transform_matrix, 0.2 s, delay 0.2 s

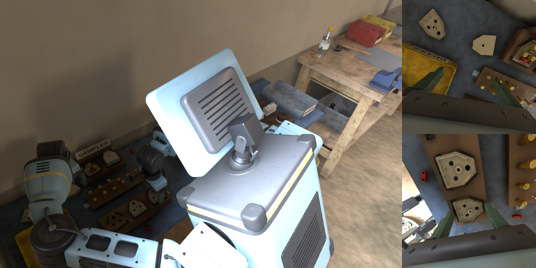R 406 54 56, 0 -5 -100, 98 -19 1, 70. L 617 269 97, 0 0 -100, 0 -100 0, 110. Base. Camera -72 498 973, 40 -61 -68, -79 -61 7
right matrix: 0.193 0.981 0.001 0.406 0.980 -0.193 -0.047 0.054 -0.046 0.010 -0.999 0.056; gripper: 0.070
left matrix: 1.000 0.001 -0.004 0.617 0.001 -1.000 0.000 0.269 -0.004 0.000 -1.000 0.097; gripper: 0.110
base: 0.000 0.000 0.000

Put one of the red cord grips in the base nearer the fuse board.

right matrix: 0.193 0.981 0.003 0.431 0.980 -0.193 -0.040 -0.007 -0.039 0.010 -0.999 0.082; gripper: 0.065
left matrix: 0.995 0.098 -0.004 0.609 0.098 -0.995 -0.001 0.241 -0.004 0.001 -1.000 0.104
